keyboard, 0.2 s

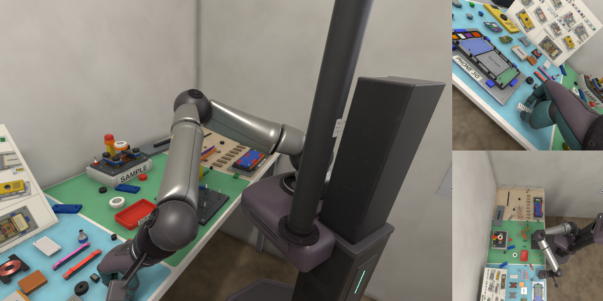R -181 469 310, 0 100 0, -95 0 31, 1, tips 15 36 124, 16 58 125, 7 44 72, -10 40 64, -21 40 58. Base. Camera 487, 3 41 91, 100 -6 0

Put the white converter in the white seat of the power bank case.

> r1 s1 x1 thumb 0 3 0 index 1 -2 0 middle 0 0 -2 ring 0 0 -2 little 0 0 -2
